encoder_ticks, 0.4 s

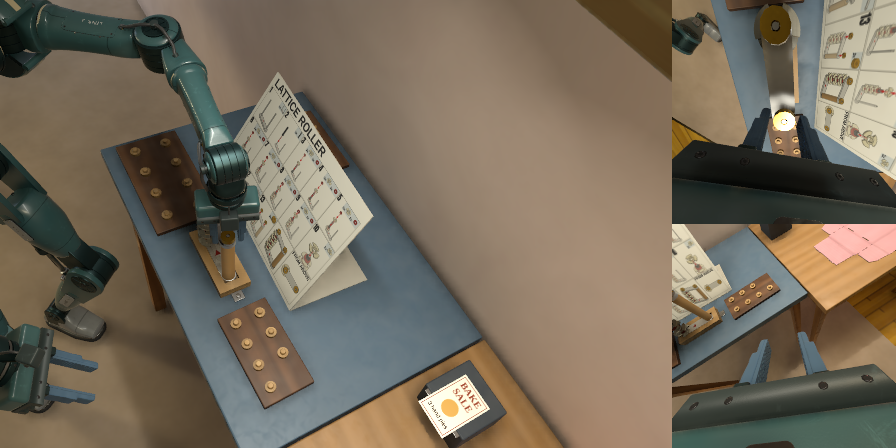R joints 115 68 -119 112 -97 37 19, 540 -256 217, 61 35 -71, 50 -87 0, 39. L joints 97 16 -101 59 -79 86 166, 586 106 172, 0 0 -100, 83 56 0, 38. Torso joints 386. Base. Camera 904 -462 1131, -12 58 -81, 92 37 13
3357,2817,689,3317,948,2471,2259,39,3155,2225,903,2718,1144,3031,3941,38,386,0,0,2048

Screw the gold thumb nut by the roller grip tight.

3357,2817,689,3317,948,2471,2259,39,3155,2225,903,2718,1144,3031,3936,0,386,0,0,2048
